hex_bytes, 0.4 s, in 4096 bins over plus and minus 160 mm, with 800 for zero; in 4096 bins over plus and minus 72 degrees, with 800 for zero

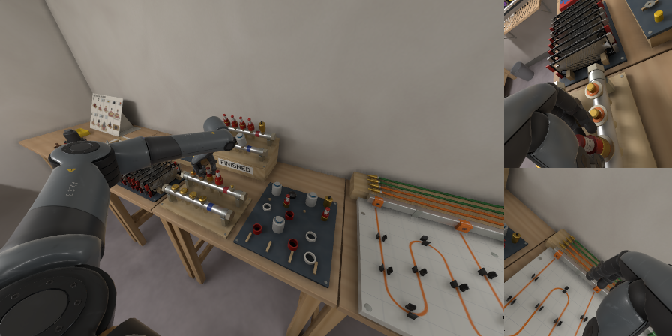R 470 172 101, 0 100 -1, 37 1 93, 96, tips 17 -13 122, 29 106 123, 6 107 125, -18 107 121. L -190 446 588, 20 98 -2, 98 -20 -10, 25, tips 17 -26 123, 25 -68 124, 6 -68 124, -13 -40 66. Base. Head 22 36. Camera 575, 0 58 81, 100 0 0

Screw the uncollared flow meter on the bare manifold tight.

8008008008008008000008008008008008008008008008008008008008067FA800800800800D0D7FE82C8027FB830800800831801800800800800800800800800
